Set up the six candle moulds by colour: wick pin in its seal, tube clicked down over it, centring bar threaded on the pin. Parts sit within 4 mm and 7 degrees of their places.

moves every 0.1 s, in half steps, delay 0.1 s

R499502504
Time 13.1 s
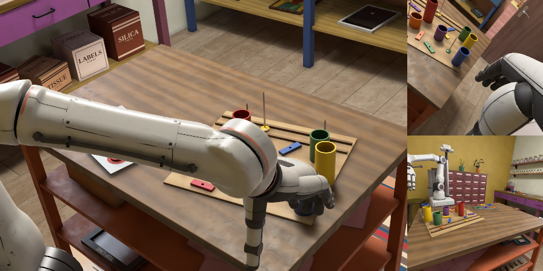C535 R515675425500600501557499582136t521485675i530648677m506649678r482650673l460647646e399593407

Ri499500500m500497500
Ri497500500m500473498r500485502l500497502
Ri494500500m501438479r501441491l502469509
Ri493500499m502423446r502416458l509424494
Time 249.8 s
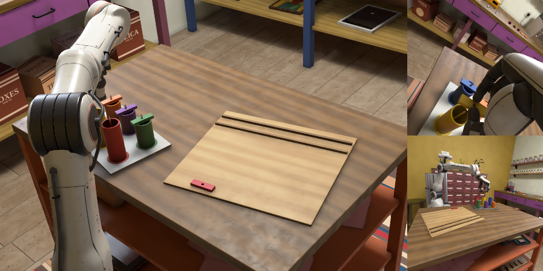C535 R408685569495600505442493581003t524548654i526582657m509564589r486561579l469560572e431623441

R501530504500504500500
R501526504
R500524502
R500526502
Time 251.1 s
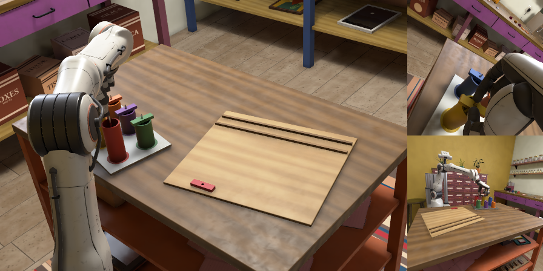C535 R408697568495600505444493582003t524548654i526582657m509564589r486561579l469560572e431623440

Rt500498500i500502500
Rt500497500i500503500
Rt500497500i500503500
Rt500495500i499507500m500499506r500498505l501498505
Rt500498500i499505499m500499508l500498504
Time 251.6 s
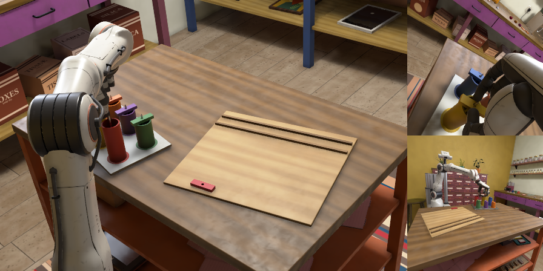C535 R408697568495600505444493582009t524545654i526586657m509564589r486561579l469560572e431623440

Rm500499508r500497510l501497508
Rm499500509r500499506l500499505
Rm499499508r500500505l500501504
Rm500499505r500500503l500500502
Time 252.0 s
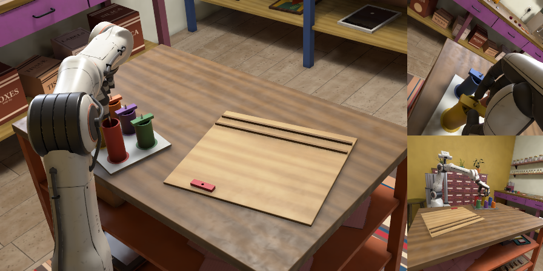C535 R408697568495600505444493582012t524543654i525590656m509562599r486558589l469556580e431623440

Rm500500503r500500503l501500502
hold
Rr500499502l501500502
R501496504r500499502l500499502
R501484504
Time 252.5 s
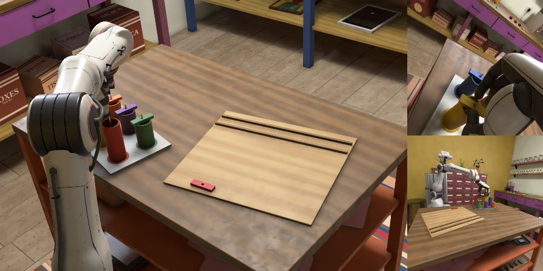C535 R408697568495600505444493582012t524543654i525591656m509562605r486558592l469557583e431623440

R501466504l500499501
R500452502l501499501
R506450499500504498500
R517460491502510498500
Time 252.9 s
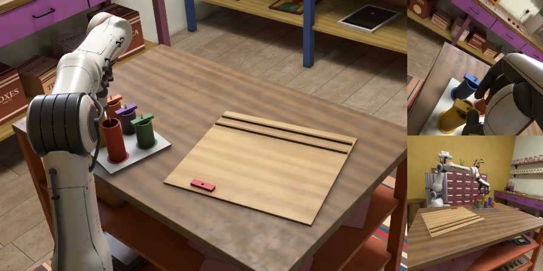C535 R408689568495600506444493582012t524543654i525591656m509562605r486557594l469556584e431622440

R532476476502516498500
R553494459501526496500
R566512449501532494500
R571524444501534494500
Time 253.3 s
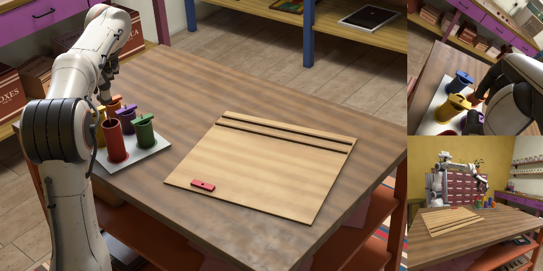C535 R415683562498600507455493589012t524543654i525591656m509562605r486557594l470555585e431620430

R573532446500536492500
R573536446500536492500
R571540444500536492500
R573542444498536490500
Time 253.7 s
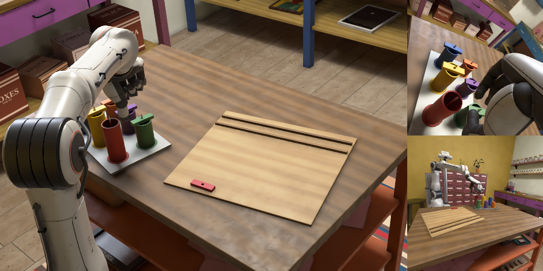C535 R434690548505599509483492598012t524543654i525591656m509562605r486557594l470555585e430617409

R571544446498536490500
R573546446498536490500
R571546446496536491500
R573546446496536491500
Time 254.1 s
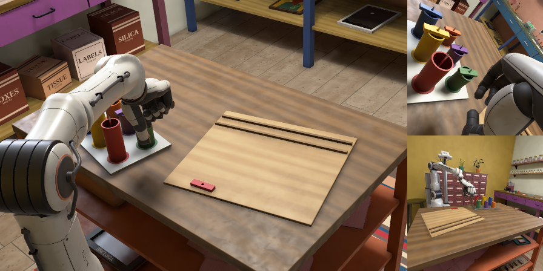C535 R450698535512599507511492599012t524543654i525591656m509562605r486557594l470555585e428618399

R573548446496536489500
R573550446494536489500
R570548450494534491500
R564544453495532493500
